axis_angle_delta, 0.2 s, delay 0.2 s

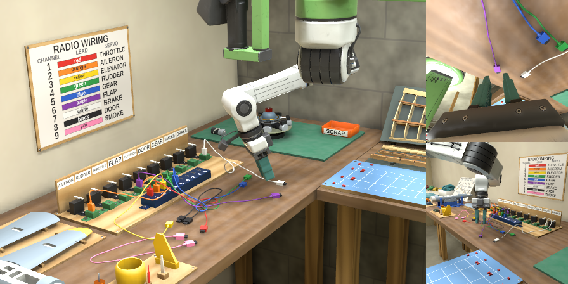R 580 -124 79, -21 -27 -94, 78 -62 0, 28. Base. Camera -406 1360 756, 59 -74 -31, -79 -61 -3

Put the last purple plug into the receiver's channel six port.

position: -0.2 -0.3 -1.1; rotation: -0.77 0.60 0.18 4.1
